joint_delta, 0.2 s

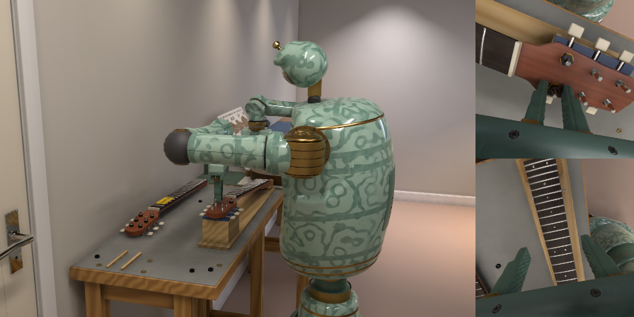R joints 112 96 -99 119 -128 118 -106, 339 -470 162, 0 0 -100, -100 1 0, 70. L joints 97 4 -92 102 123 -107 -41, 368 -53 126, 0 1 -100, -12 99 1, 20. Torso joints 327. Base. Camera -90 1447 606, 25 -94 -22, -97 -26 1

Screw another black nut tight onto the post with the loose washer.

R502500503500499505497500 L539500469503504555734500 T498 B500500500
